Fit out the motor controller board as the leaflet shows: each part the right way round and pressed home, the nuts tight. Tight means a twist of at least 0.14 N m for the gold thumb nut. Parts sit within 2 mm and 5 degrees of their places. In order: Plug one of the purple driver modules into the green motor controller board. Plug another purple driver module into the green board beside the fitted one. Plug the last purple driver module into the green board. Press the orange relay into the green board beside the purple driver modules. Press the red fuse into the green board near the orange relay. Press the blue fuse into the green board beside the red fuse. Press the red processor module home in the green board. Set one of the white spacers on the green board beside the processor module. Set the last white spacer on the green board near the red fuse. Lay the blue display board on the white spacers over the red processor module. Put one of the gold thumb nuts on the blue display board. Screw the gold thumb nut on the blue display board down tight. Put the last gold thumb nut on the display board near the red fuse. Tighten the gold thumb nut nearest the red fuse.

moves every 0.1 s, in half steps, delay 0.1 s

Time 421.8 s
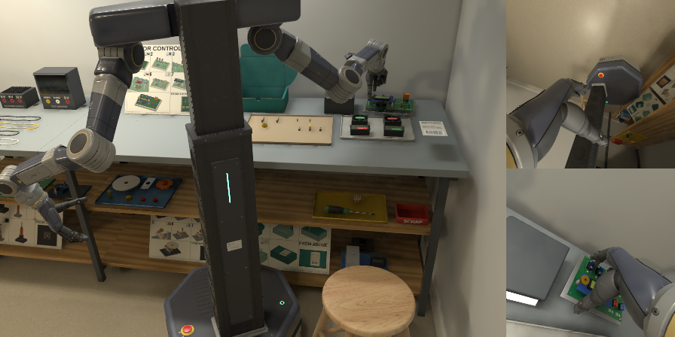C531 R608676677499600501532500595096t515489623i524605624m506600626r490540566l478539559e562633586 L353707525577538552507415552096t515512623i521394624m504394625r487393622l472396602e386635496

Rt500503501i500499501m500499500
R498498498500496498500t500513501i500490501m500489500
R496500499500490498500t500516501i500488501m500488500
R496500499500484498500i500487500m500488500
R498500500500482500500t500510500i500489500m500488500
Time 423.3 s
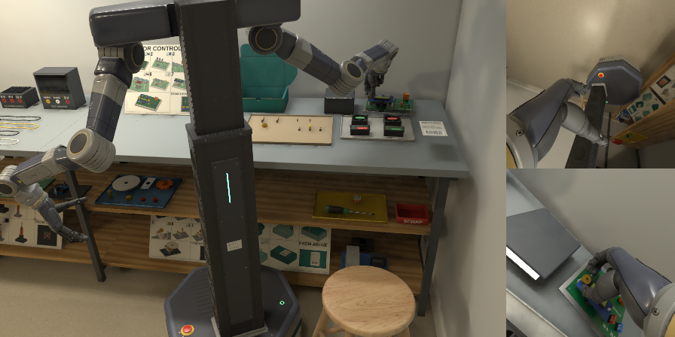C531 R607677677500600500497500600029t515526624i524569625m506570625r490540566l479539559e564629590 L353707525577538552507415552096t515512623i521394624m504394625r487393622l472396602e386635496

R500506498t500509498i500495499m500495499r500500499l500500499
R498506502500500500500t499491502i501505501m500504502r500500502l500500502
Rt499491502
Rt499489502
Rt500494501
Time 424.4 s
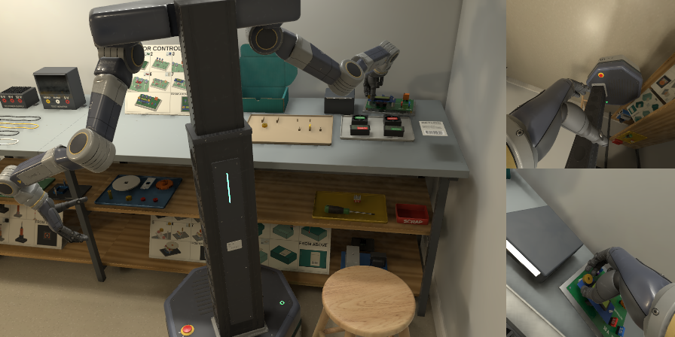C531 R607679677500600500495500600028t515524625i524567625m506567625r490540566l478539560e564629591 L353707525577538552507415552096t515512623i521394624m504394625r487393622l472396602e386635496

Rt500506500i500496500m500495500
Rt500505500m500495500
Rt500506500i500496501m500495500
Rt500506499i500496500m500500499
Rt500507499i500495500m500501499
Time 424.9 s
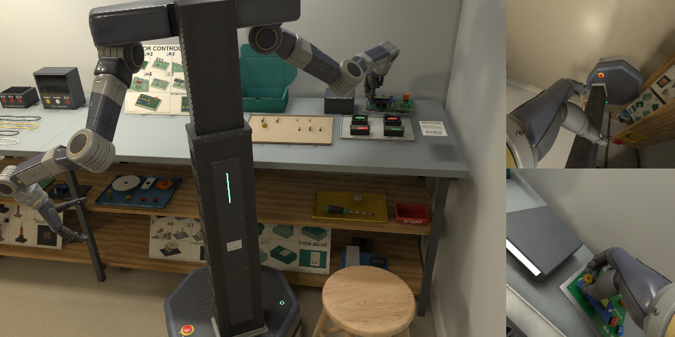C531 R607679677500600500495500600017t515530625i524563626m506561626r490540566l478539560e564629591 L353707525577538552507415552096t515512623i521394624m504394625r487393622l472396602e386635496

Rt500503499i499498499m500498499
Rt501514496i498493498m500491498r500500499l501500499
Rt503525490i497487495m499485494r500500497l501500497
Rt504534485i497483493m499483492
R500502500500504500500r500500497
R500502500500508500500r500500497l500500498
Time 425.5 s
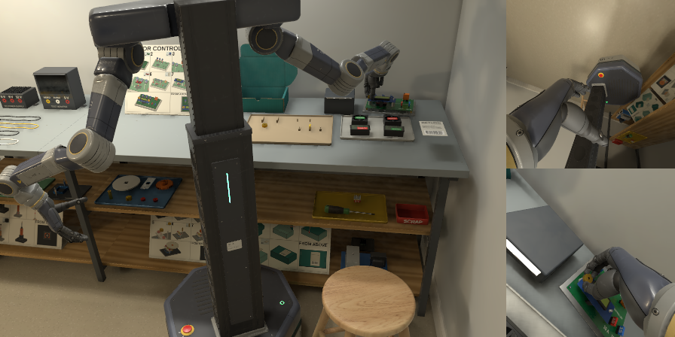C531 R607679677500600500495500600012t515533624i524560625m505559625r490540564l479540557e564629591 L353707525577538552507415552096t515512623i521394624m504394625r487393622l472396602e386635496

R500502500500516500500l500500498
R500502500500524500500r500500497l500500498
R500500500502530500500t506532485r500500497l501501498
R500500500502532500500
R500500500500532500500t508532485m500484492r500501497l500501498e490516490
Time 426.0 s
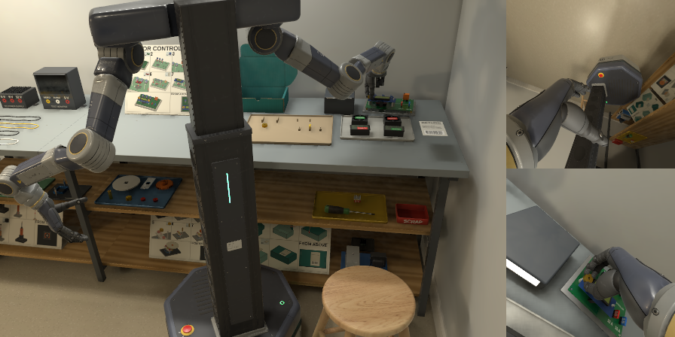C531 R607679677500600500512500599011t512534624i524559625m505560625r490540560l479540554e563631588 L353707525577538552507415552096t515512623i521394624m504394625r487393622l472396602e386635496

R500500502500530500500
R502500502500528500500
R500500500500522500500t511532485m498482491r499501499l500501498
R500500500500512500500
hold
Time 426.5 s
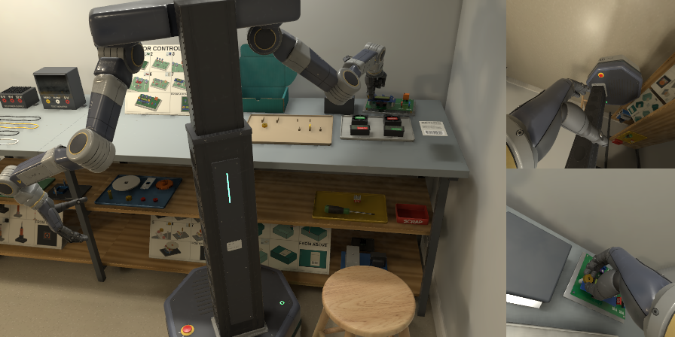C531 R607679677500600500537500593011t509534624i524559625m507560625r490541557l478541552e561634585 L353707525577538552507415552096t515512623i521394624m504394625r487393622l472396602e386635496

R502500500500502500500t514532485r500502499
hold
hold
hold
hold
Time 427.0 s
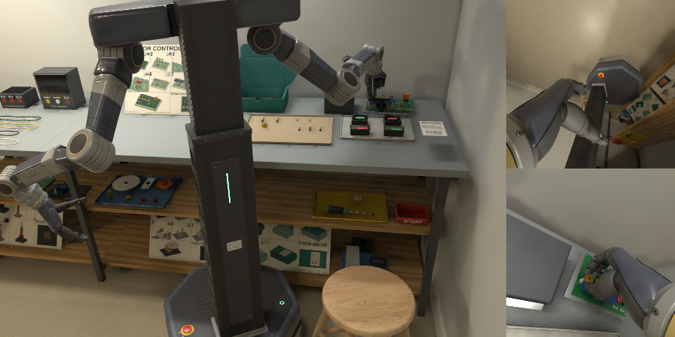C531 R607679677500600500539500592010t510534624i524558624m503559625r490543556l478542551e560635585 L353707525577538552507415552096t515512623i521394624m504394625r487393622l472396602e386635496

Rt512529487i497487495m502484492
Rt506514496i498494498m501493497
Rt499500500i500501500m499500500
Rt499499500i500501500m498502500
Rt500498500i500502500m499503500
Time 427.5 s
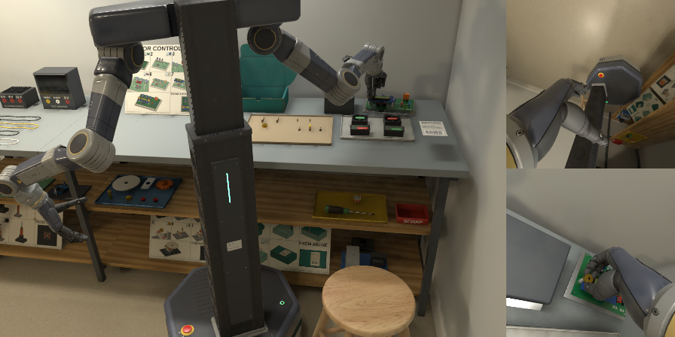C531 R607679677500600500539500592012t511533624i524560625m504560625r490543556l478542551e561634585 L353707525577538552507415552096t515512623i521394624m504394625r487393622l472396602e386635496

Rt501497500i500503500m499504500
Rt503491500i500510500m500510500r500499502l500499501
Rt505490500m501512500r500498506l501498506
Rt506490500i499506500m501513501r500499504l500499504
Rt503497500m503506500r500497504l500499503
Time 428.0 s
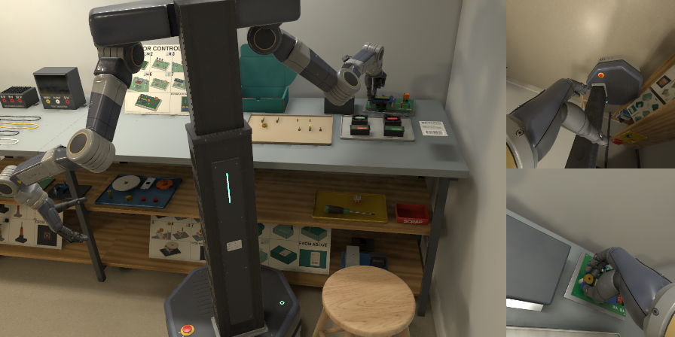C531 R607679677500600500539500592029t512525624i525569625m504569625r490542558l478541552e561634585 L353707525577538552507415552096t515512623i521394624m504394625r487393622l472396602e386635496

Rt501501500m502499500r500498504l501498503
R498496500m501496500l501498503
R498492500t500502500
R498488500r500500502l500500501
R500482500r500501501l500501501
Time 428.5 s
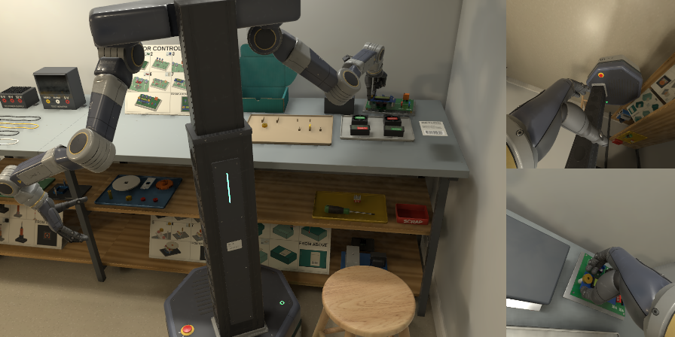C531 R607678677500600500539500592033t515522624i524570625m506571625r490539564l479538558e561634585 L353707525577538552507415552096t515512623i521394624m504394625r487393622l472396602e386635496

R500478498r500501501
R498476498r500501501l500501501
R498468500
R500460500
R500464500
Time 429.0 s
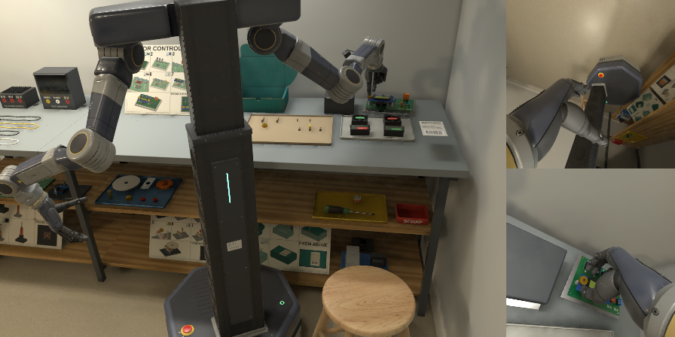C531 R607672677500600500539500592033t515523624i524570625m506571625r490540566l478539559e562632585 L353707525577538552507415552096t515512623i521394624m504394625r487393622l472396602e386635496

R500474500
R500486500
hold
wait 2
Rt500499501i500503501m500498499
Rt499490502i498513502m499487492
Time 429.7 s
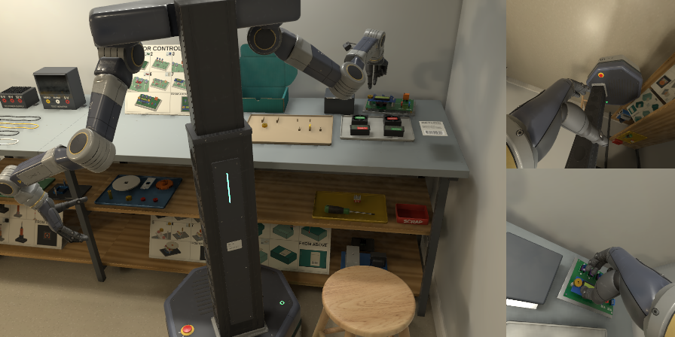C531 R607666677500600500539500592033t515523624i524570625m506571625r490540566l478539559e564629585 L353707525577538552507415552096t515512623i521394624m504394625r487393622l472396602e386635496

Rt499477502i496525502m499476475
Rt500470499i496530498m500478461
Rt500475497i494522496m501486463
hold
Rt500494498i496505498
